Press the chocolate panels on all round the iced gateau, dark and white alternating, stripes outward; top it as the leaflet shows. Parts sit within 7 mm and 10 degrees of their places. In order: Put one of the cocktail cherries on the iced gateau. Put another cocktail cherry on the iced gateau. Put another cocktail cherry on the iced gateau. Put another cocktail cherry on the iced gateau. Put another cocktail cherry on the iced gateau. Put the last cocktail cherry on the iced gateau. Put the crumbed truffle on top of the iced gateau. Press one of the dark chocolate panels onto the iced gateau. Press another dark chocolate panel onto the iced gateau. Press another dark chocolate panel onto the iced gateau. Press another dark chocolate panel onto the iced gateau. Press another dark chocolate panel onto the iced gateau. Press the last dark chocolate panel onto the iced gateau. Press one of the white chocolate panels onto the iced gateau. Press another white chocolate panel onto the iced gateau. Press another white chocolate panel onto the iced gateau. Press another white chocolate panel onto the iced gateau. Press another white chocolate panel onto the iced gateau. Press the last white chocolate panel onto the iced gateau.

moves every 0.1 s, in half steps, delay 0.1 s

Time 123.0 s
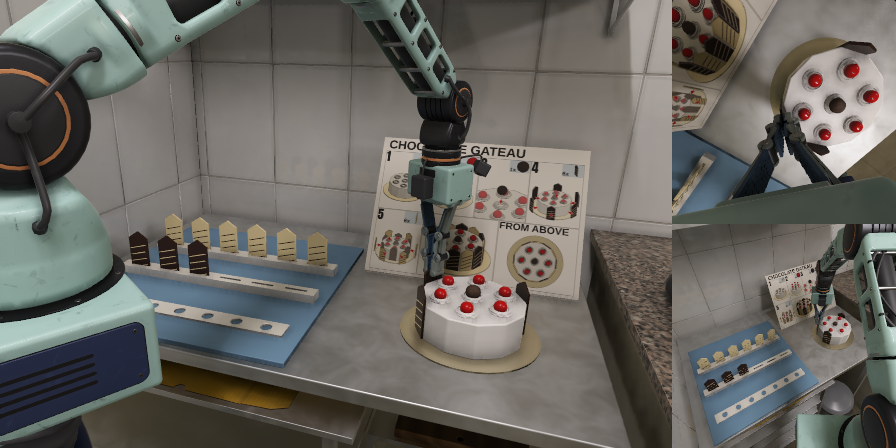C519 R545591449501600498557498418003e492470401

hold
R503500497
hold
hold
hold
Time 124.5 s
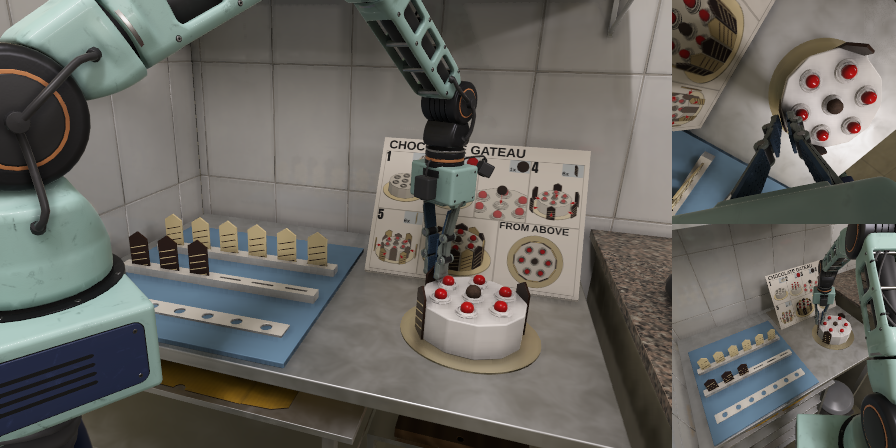C519 R546591448500600499558499418012e493470400

R448442514500512500500
R406464519500522500500
R384478525500526500500
R383486522500528500500
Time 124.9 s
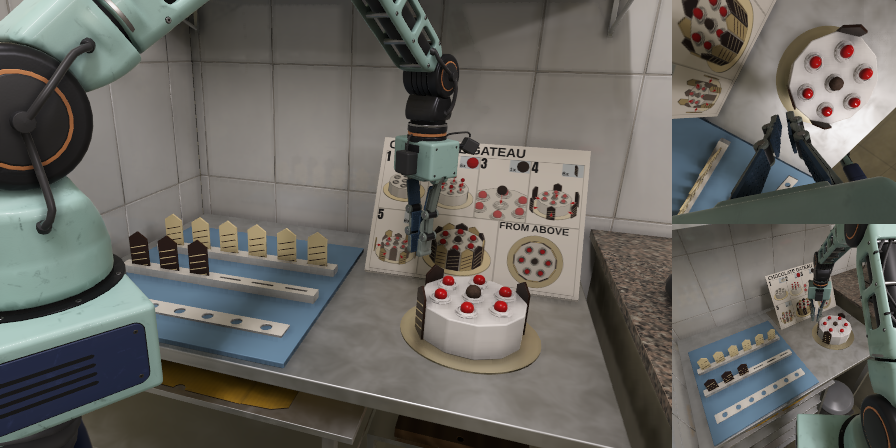C519 R531580452501600499548499412012e480458400

R380492524500530502500
R380494524500528502500
R378496525500528500500
R378496525500528500500
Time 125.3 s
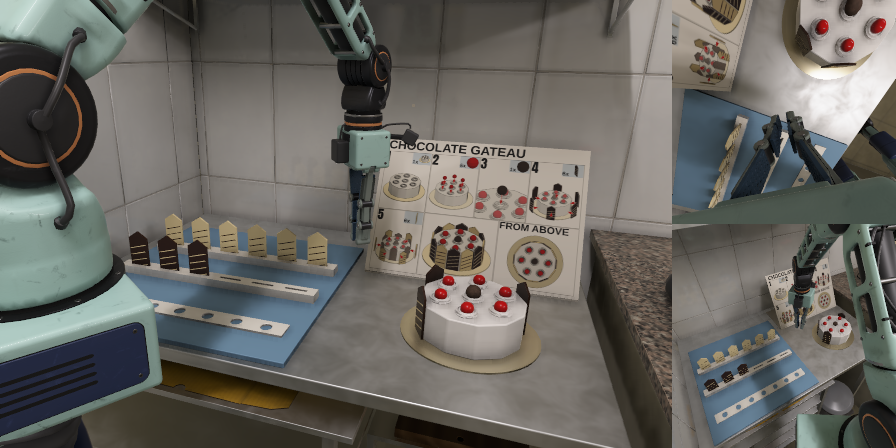C519 R509578456500600499531499405012e469452402

R380496524500528502500
R378496525502530502500
R380496526502530500500
R380496524500528500500
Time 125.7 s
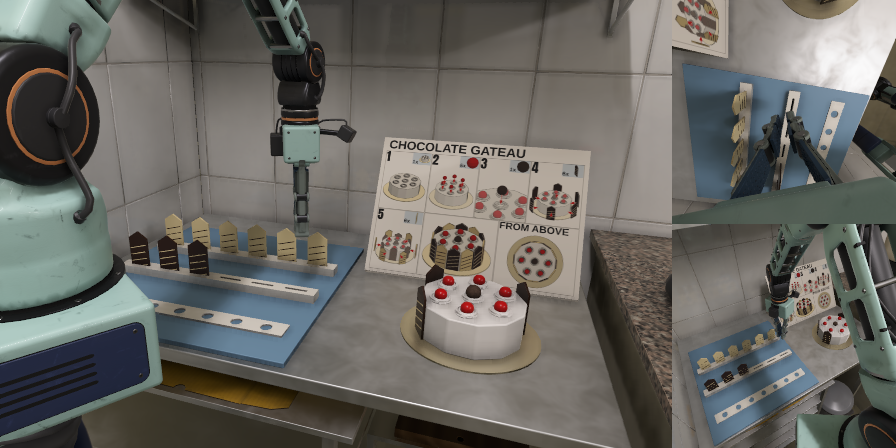C519 R479577462501600500506500400012e449446405

R382496524500528502500
R380496524502528502500
R380500524502528502500
R387502523500528502500
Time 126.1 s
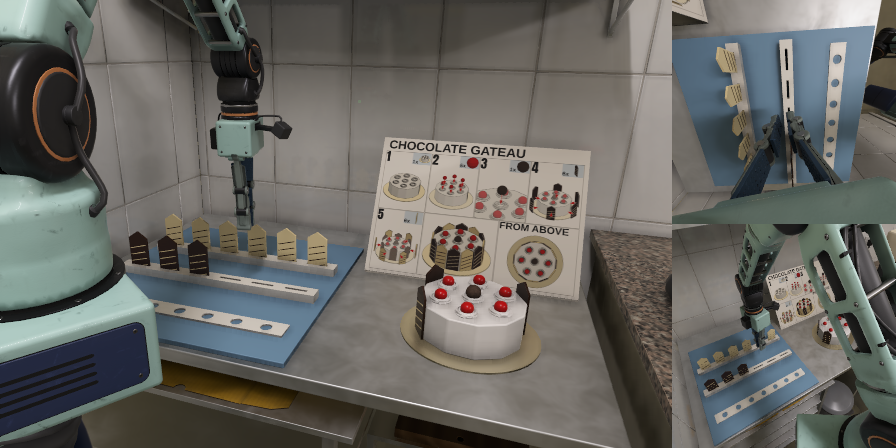C519 R456576467500600500488500401012e439446406

R408510517500522500500
R436514513502516500500
R468508507
R491502502500502502500
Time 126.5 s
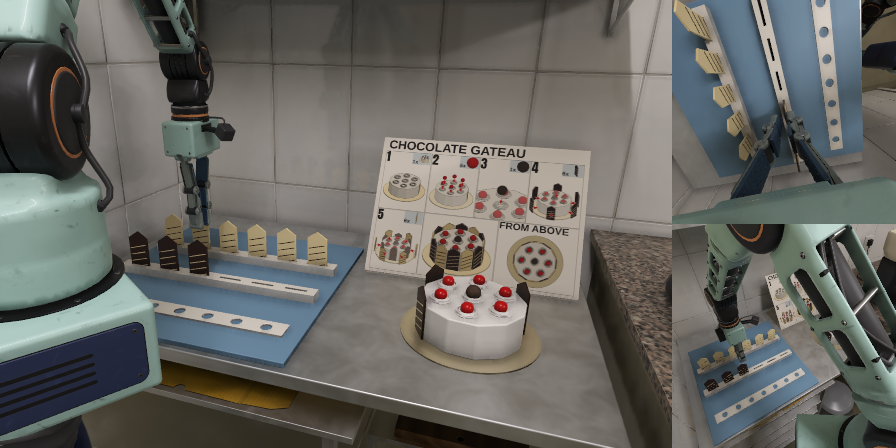C519 R436578471501600500471500404012e427447407

hold
hold
R500522500
R502540500
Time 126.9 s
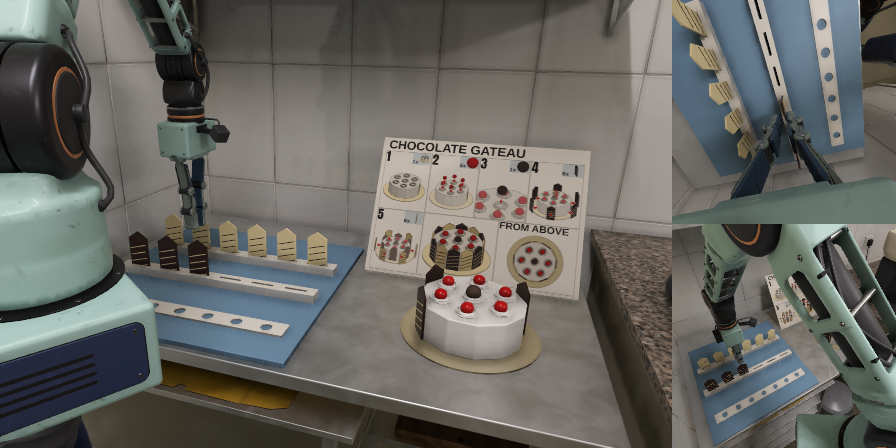C519 R435579471500600500470500405012e427448408

R502546500
R500536500
R500528500
R500520500
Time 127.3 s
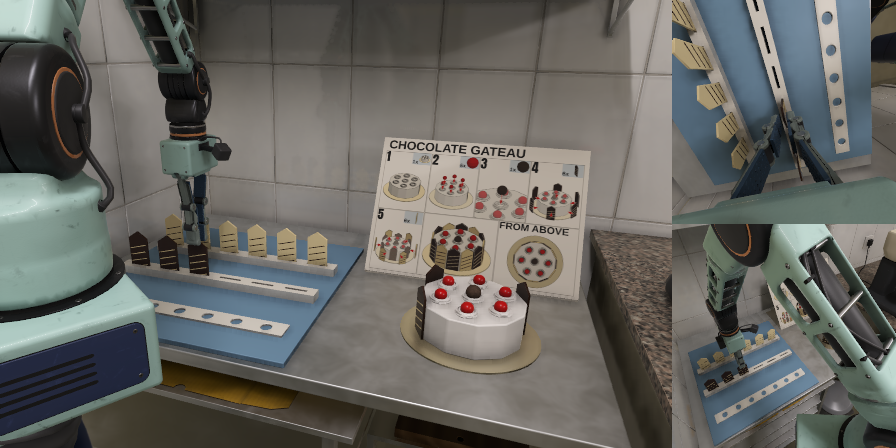C519 R435588471500600500470500405012e427453413

R500510500
hold
hold
hold
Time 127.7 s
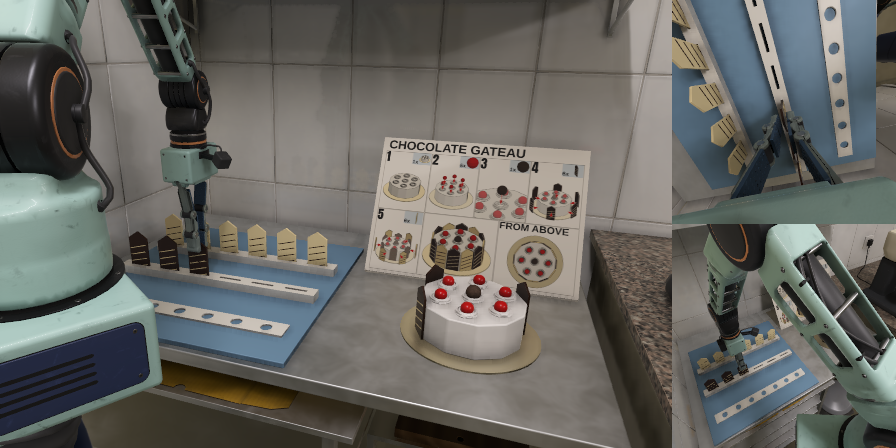C519 R435590471500600500470500405012e427454414

R500500500500500500488
hold
hold
hold
hold
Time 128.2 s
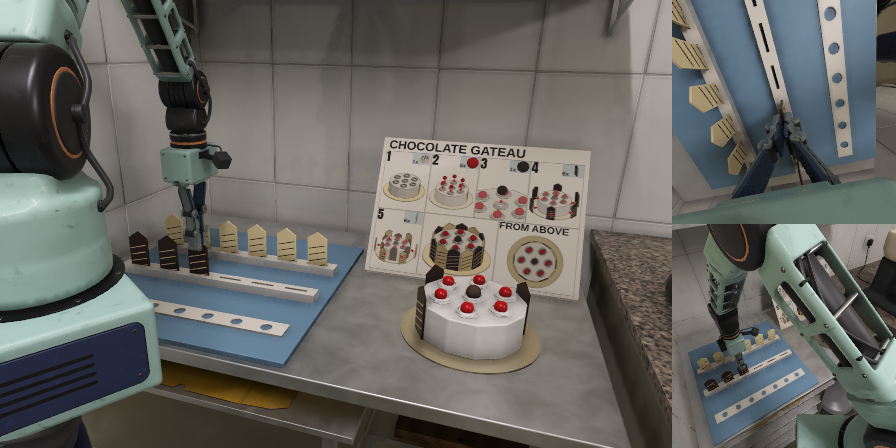C519 R435590471500600500470500405003e427454414

hold
R500494500
R502468500e508480483
R507438497
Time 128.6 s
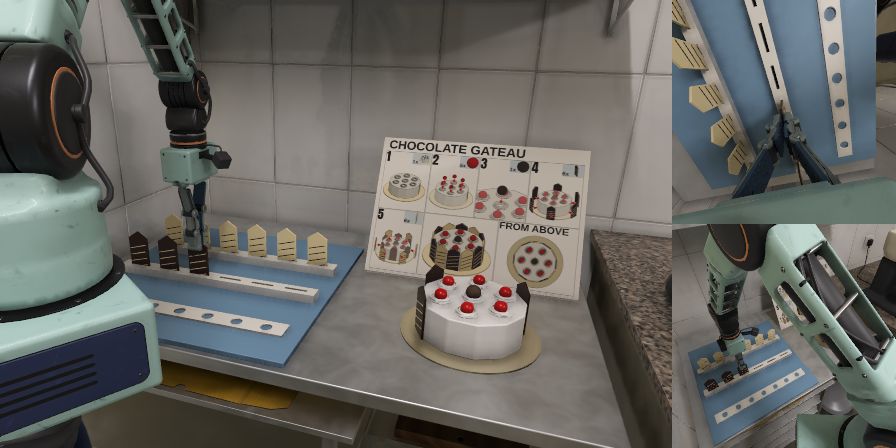C519 R435589471500600500470500405003e428452412

R532420486500494500500
R559416474500488500500
R588432463500484500500
R604458455498482500500
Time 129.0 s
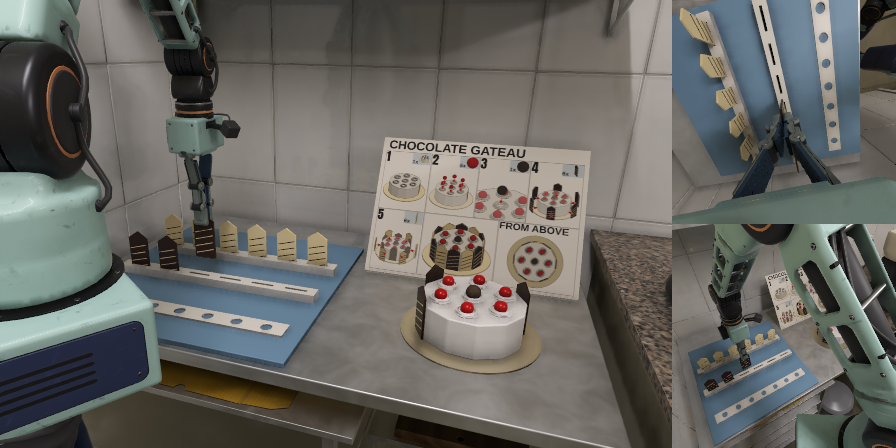C519 R441574468500600501474501403003e432444404

R612480452498478500500
R613490450498478500500
R613494450500478500500
R615496451500478498500
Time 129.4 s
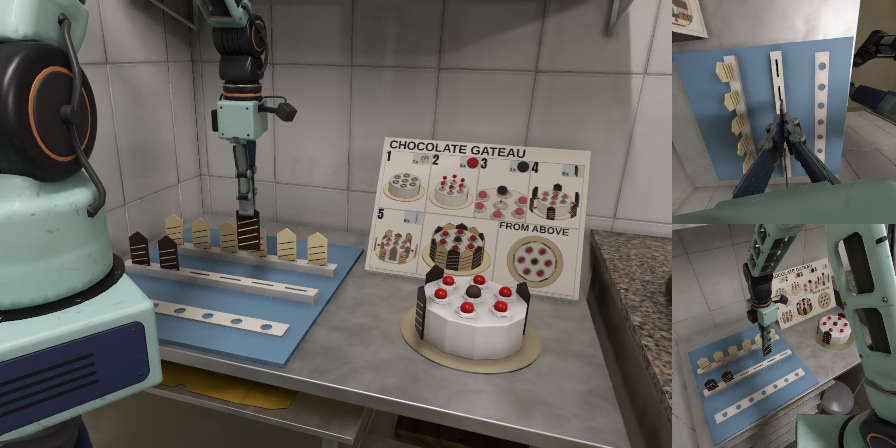C519 R465568458499600500489500401003e443439396

R615498451500478498500
R617496449498478498500
R617496449498478498500
R615496449500478500500
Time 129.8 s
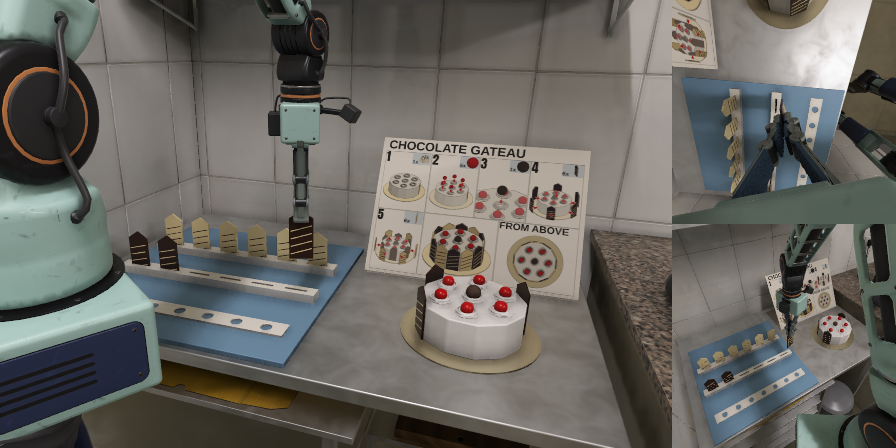C519 R490567447499600501506501400003e454438391

R613496448500478500500
R613496450500478498500
R612498452498478498500
R612496452498478498500
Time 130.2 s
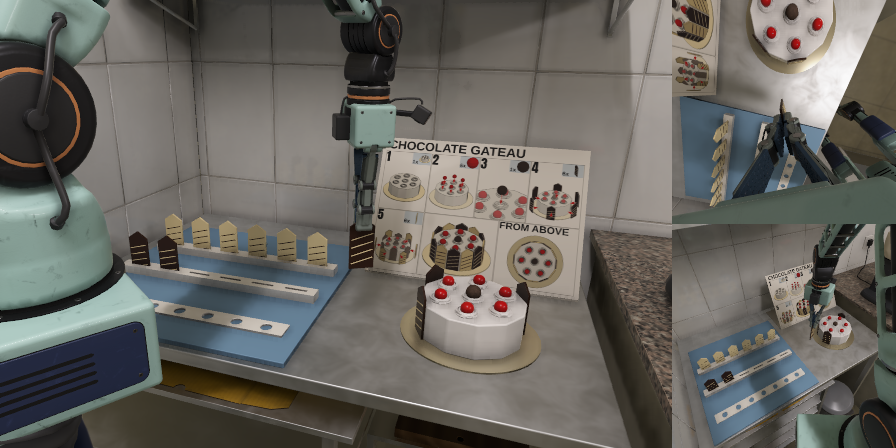C519 R515566436499600501523501403003e467440388

R613496450500478498500
R613496448500478498500
R615496449500478498500
R612498452500478500500
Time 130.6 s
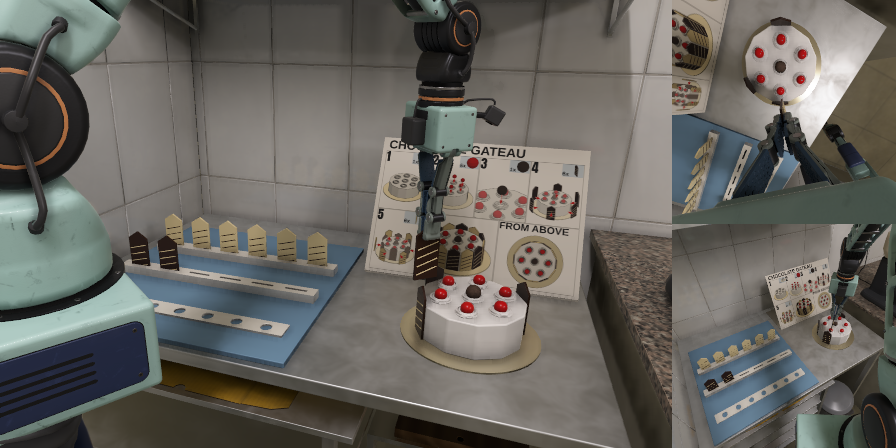C519 R540565425499600501539501408003e480446384

R612500452500478498500
R608504451500480498500
R586510461500484498500
R563514473500488498500
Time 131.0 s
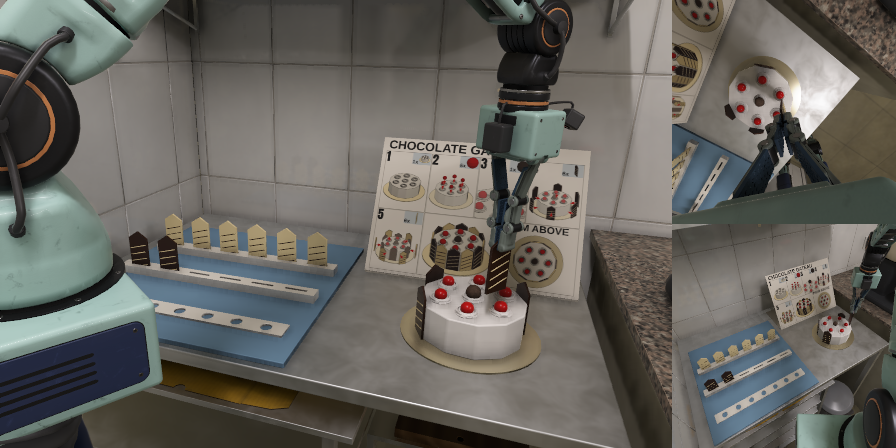C519 R564565414498600501553502415003e494455380

R531510488
R509502498
hold
hold
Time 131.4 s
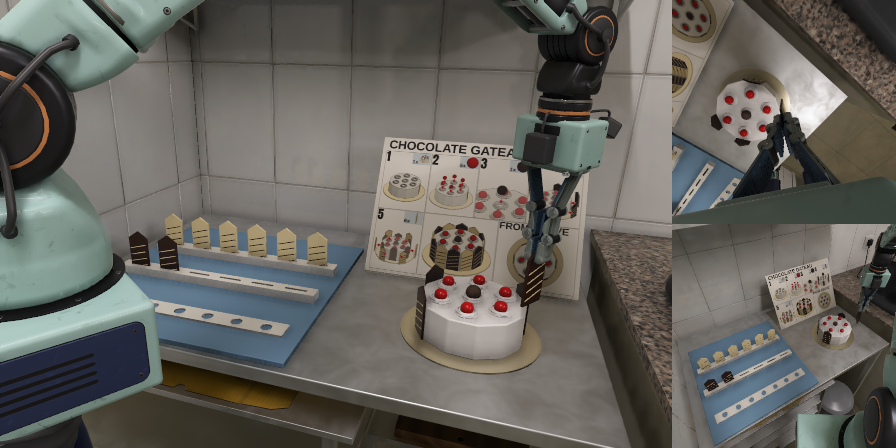C519 R573567410499600501558502418003e500460378

R498532502500500502500
R497562503
R497582505502500502500
R497582505
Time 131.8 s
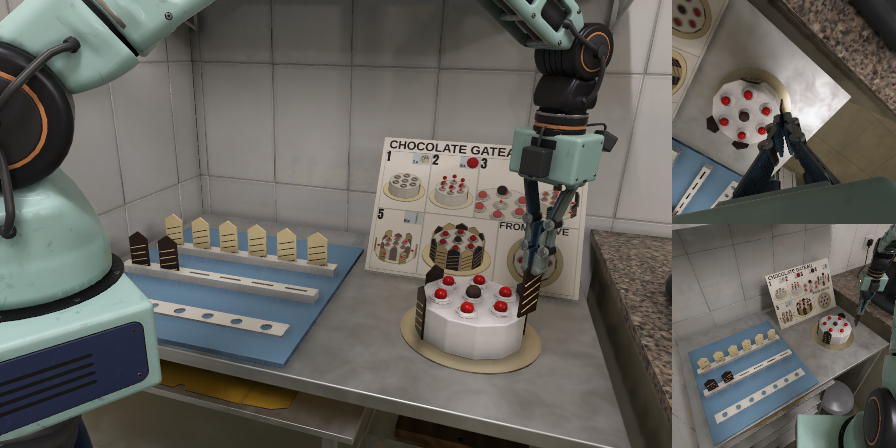C519 R572574411498600501558502418003e501463379

R497574503
R497554503
R497532505
R497514505
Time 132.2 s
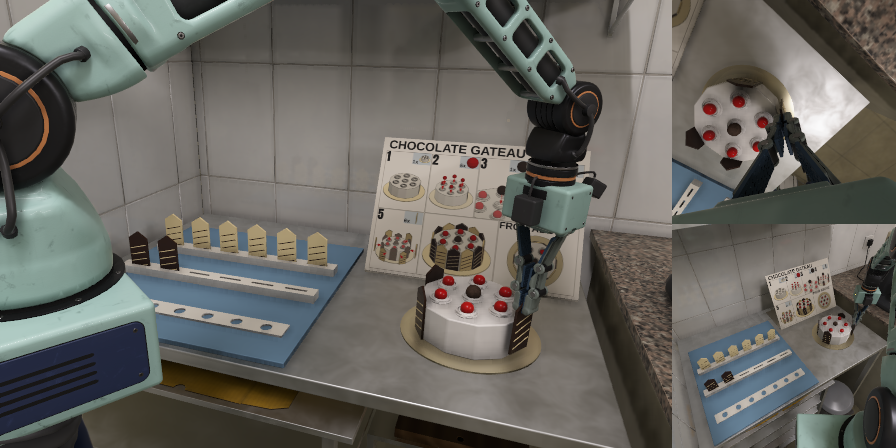C519 R572589412497600502558503418003e506471381

R494504507
R494500507
R496498507
R497500503
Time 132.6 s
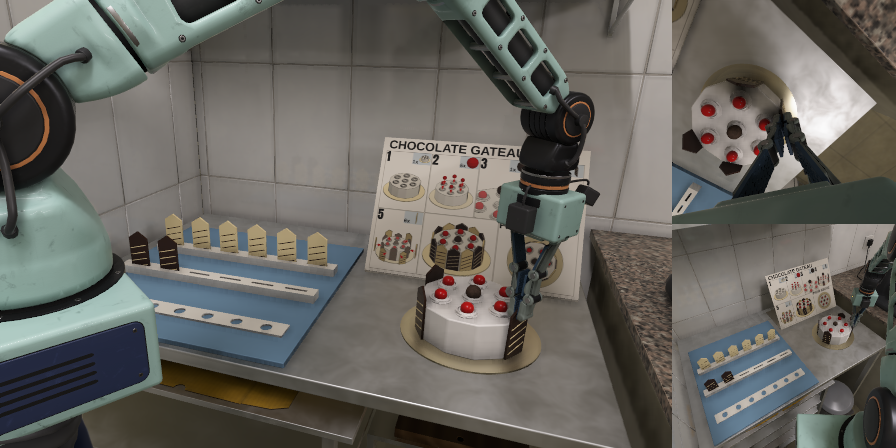C519 R571591413498600502557503418003e506471382

R497500503
hold
hold
R497500503500500500510
R497500503500500500506
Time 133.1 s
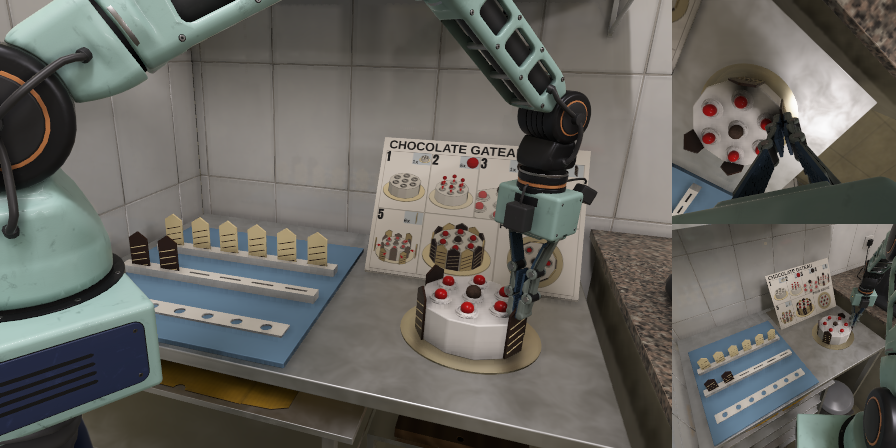C519 R570591413498600501557502418003e505471383

hold
hold
hold
hold
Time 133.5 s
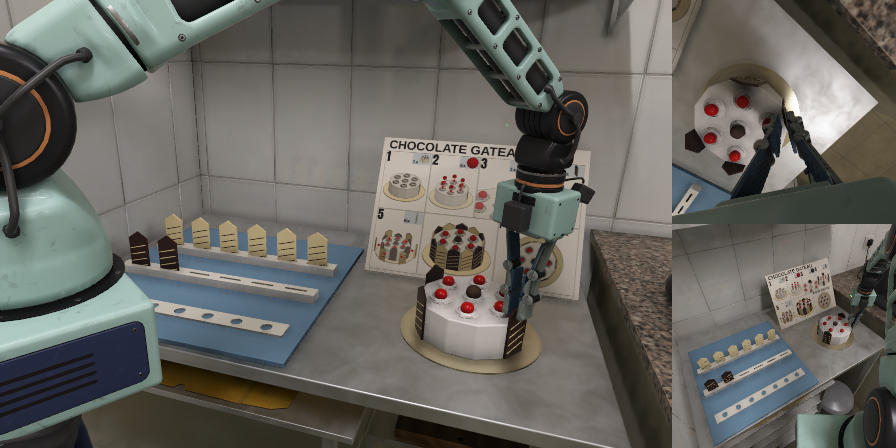C519 R570591414498600501558502418012e505471383

R500466498
R492434498
R454430517500508500500
R409452536500516502500
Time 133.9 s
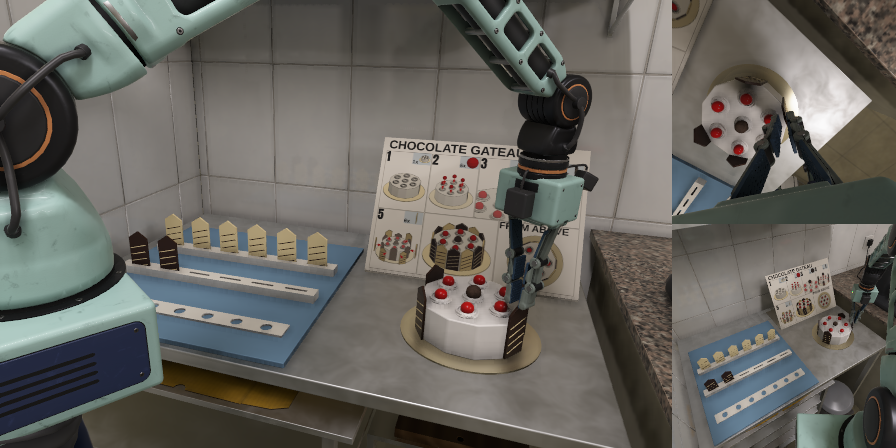C519 R569584414498600502557502418012e503467382

R385472549500520502500
R381486550498520500500
R377496551498522500500
R377498551500522502500
